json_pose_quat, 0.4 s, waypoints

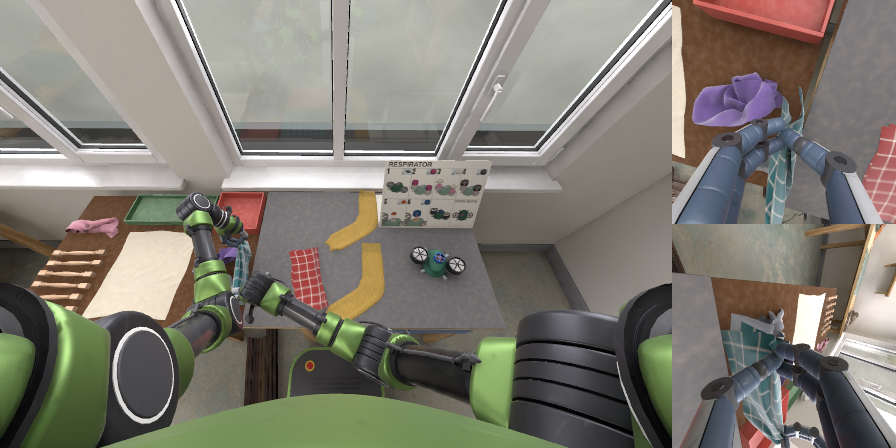R 332 349 871, 10 82 -57, -15 58 80, 0, tips 0 -11 144, 12 0 145, -12 -2 145. L 538 382 872, -2 10 -99, 15 -98 -10, 0, tips 0 5 145, 12 -7 146, -12 -5 146. Base. Head 0 57. Camera 103 3 1682, 54 0 -84, 0 -100 0
{"right": {"position": [0.332, 0.349, 0.871], "rotation": [0.078, -0.044, 0.885, 0.457], "gripper": 0.000, "thumb": [0.000, -0.011, 0.144], "index": [0.012, 0.000, 0.145], "middle": [-0.012, -0.002, 0.145]}, "left": {"position": [0.538, 0.382, 0.872], "rotation": [0.050, -0.996, -0.074, 0.004], "gripper": 0.000, "thumb": [0.000, 0.005, 0.145], "index": [0.012, -0.007, 0.146], "middle": [-0.012, -0.005, 0.146]}, "base": [0.000, 0.000, 0.000], "head": [0.002, 0.999]}

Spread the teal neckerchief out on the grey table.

{"right": {"position": [0.336, 0.323, 0.848], "rotation": [0.056, -0.060, 0.893, 0.442], "thumb": [0.000, 0.006, 0.135], "index": [0.012, -0.012, 0.138], "middle": [-0.012, -0.015, 0.137]}, "left": {"position": [0.542, 0.355, 0.849], "rotation": [0.072, -0.995, -0.074, 0.004], "thumb": [0.000, -0.016, 0.133], "index": [0.012, 0.009, 0.138], "middle": [-0.012, 0.011, 0.138]}}
